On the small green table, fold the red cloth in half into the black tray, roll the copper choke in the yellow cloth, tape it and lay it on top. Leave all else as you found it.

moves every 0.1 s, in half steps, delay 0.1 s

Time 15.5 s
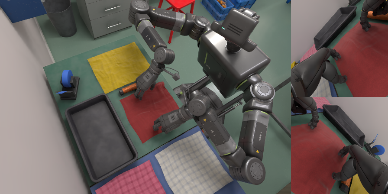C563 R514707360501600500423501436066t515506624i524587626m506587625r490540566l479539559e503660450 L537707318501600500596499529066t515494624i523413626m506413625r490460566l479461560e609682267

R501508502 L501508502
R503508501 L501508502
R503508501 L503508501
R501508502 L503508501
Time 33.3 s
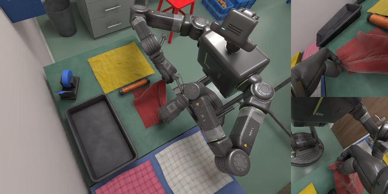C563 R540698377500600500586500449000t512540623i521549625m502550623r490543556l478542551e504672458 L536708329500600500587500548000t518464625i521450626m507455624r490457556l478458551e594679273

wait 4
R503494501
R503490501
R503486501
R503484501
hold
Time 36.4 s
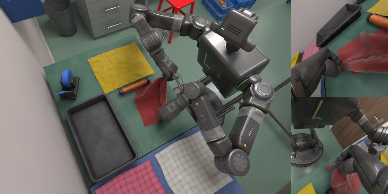C563 R540693377500600500586500449000t512540623i521550625m502550624r490543556l478542551e503669457 L536707329500600500587500548000t518464625i521450626m507455624r490457556l478458551e594679273

L504498507e498486501
R504480500 L506496511e496480502
R504480500 L506498511e496482502
L506494511e496480502
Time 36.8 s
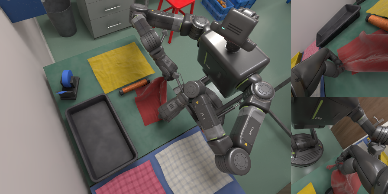C563 R540692377500600500586500449000t512540623i521550625m502550623r490543556l478542551e503669457 L536707330500600500587500549000t518464625i521450626m507455624r490457556l478458551e594676274

R504480498 L505496509e496482502
L504496507e496488502
Ri498484493
hold
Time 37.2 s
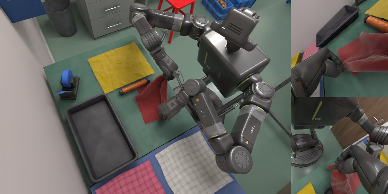C563 R540691377500600500586500449000t513540623i521550625m502550624r490543556l478542551e504668457 L536707332500600500587500548000t518464625i521450626m507455624r490457556l478458551e593672274

Rt505527487
hold
Rm503489494
Ri497483492
Rt505528487m502488493 L504498500
Rm499487492
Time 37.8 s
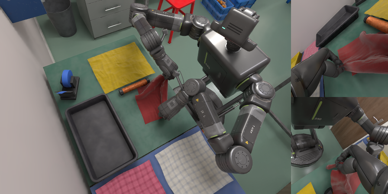C563 R540691377500600500586500449000t514540623i522550626m505551625r490543556l478542551e504668457 L536707332501600500587500548000t518464625i521450626m507455624r490457556l478458551e593672274

R503488501
Rt504526487m501486491 L504498498
hold
hold
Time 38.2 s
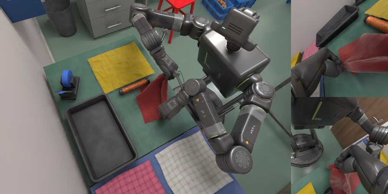C563 R540691377500600500586500449000t515544623i524547625m504552626r490543556l478542551e504668457 L536707332501600500587500549000t518464625i521450626m507455624r490457556l478458551e593672274

hold
R504486500
R504484500
hold
R502486499
hold
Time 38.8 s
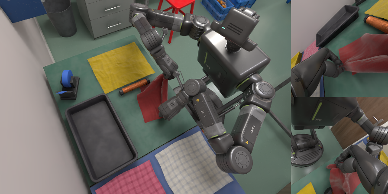C563 R540690377500600501586500449000t515544623i524547625m503552626r490543556l478542551e503668456 L536707332501600500587499548000t518464625i521450626m507455624r490457556l478458551e593672274

hold
R504488500
R504486500
R504482500
hold
R504484498
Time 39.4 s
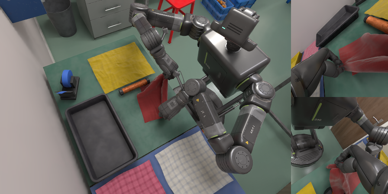C563 R540690377500600501586500449000t515545622i524547625m503552626r490543556l478542551e503667456 L536707332501600500587499548000t518464625i521450626m507455624r490457556l478458551e593672274

hold
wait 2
R503482501
R503480501
R504480500
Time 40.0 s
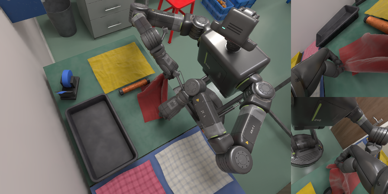C563 R540689377500600501586500449000t515545622i524547625m503553627r490543556l478542551e503667456 L536707332501600500587499548000t518464625i521450626m507455624r490457556l478458551e593672274

Rt504523488m502484490
hold
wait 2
R503482501
R502478499
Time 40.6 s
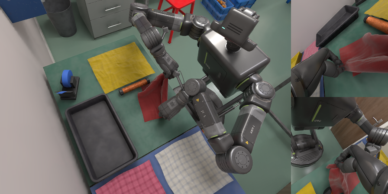C563 R540689377500600501586500449000t515546622i524548625m504553627r490543556l478542551e503667456 L536707332501600500587499548000t518464625i521450626m507455624r490457556l478458551e593672274

hold
R504482500
hold
Rm501482488
hold
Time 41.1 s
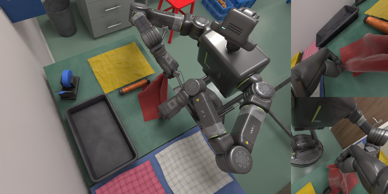C563 R540688377500600501586500449000t515546622i524548625m504554628r490543556l478542551e503666456 L536707332500600500587499548000t518464625i521450626m507455624r490457556l478458551e593672274

R504492500498504501500 L504500500500506500500
R505502502498514501500 L504500503500518500500
R508512502500524500500 L506500506500530500500
R506522503500530500500 L507498508500538500500
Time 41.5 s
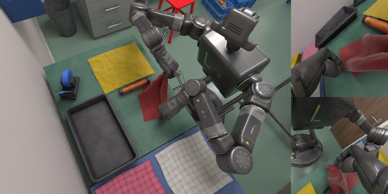C563 R540688377500600500584500446000t516546622i524548625m506555628r490543556l478542551e504667457 L536707332501600500590499544000t518464625i521450626m507455624r490457556l478458551e594672273

R506530503500532500500t503523488 L507500508500542500500
R505534504500532500500 L507498508499542503500
R505534504500532500500 L506498511499540503500
R505530504500528500500e509502529 L506498511501536502500
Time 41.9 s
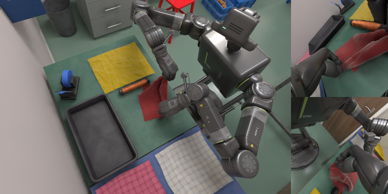C563 R541693377500600500573500431000t516546622i524549625m506555628r490543556l478542551e505669463 L537707334501600500597499523000t518464625i521450626m507455624r490457556l478458551e599674270

R505520504500522500500 L504498507500526500500
R504510503 L504496503500514500500
hold
hold
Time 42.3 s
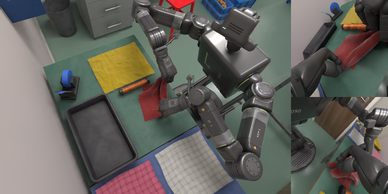C563 R542699378500600500559500419000t516546622i524549625m506555628r490543556l478542551e506669468 L538707335500600500600500501000t518464625i521450626m507455624r490457556l478458551e602675269

hold
hold
hold
L501496502
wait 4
R500496500 L500498500
R499496498 L497498499 B498500500
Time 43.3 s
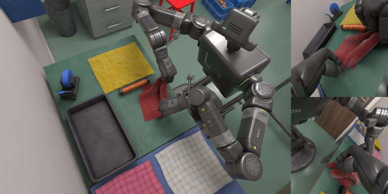C563 R542699378500600500559500419000t516546622i524549625m506555628r490543556l478542551e506669468 L538707335500600500600500500000t518464625i521450626m507455624r490457556l478458551e602675269

R495498496 L495498498 B496500500
R493498495 L494496497 B495500500
R490498494 L493496495 B494500500
R486498492 L486498492 B492500500
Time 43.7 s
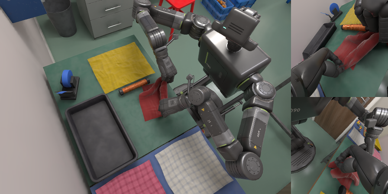C563 R542699378500600500559500419000t516546622i524549625m506555628r490543556l478542551e507669468 L538707336500600500600500500000t518464625i521450626m507455624r490457556l478458551e603676270

R484498491 L483498489 B490500500
R482496492 L481496490e498496501 B489500500
R478496489 L478498489e499496498 B487500500
R477498487 L477498487 B486500500
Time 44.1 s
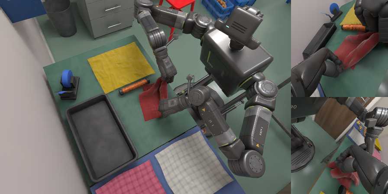C563 R542699378500600500559500419000t516546622i524549625m506555628r490543556l478542551e510670468 L538707335500600500600500500000t518464625i521450626m507455624r490457556l478458551e606676272

R474498487 L474498487 B485500500
R474498485 L474496485 B485500500
R474498485 L474498485 B485500500
R471498484 L471500484 B484500500
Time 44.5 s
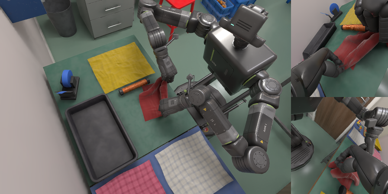C563 R542699378500600500559500419000t516546622i524549625m506555628r490543556l478542551e515670469 L538706336500600500600500500000t518464625i521450626m507455624r490457556l478458551e611675275

R468496483 L471498484 B483500500
R471496484e496496484 L471496484 B483500500
R471498484 L471496484 B483500499
R471498484 L469498485 B484500499
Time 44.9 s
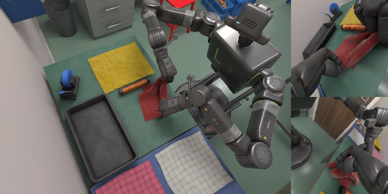C563 R542699378500600500559500419000t516546622i524549625m506555628r490543556l478542551e520671469 L538707336500600500600500500000t518464625i521450626m507455624r490457556l478458551e616676279

R471498484 L471500484 B484500500
R472498486 L471498484 B484500500
R474498487 L474496485 B485500500
R476498486 L475496488 B486500500
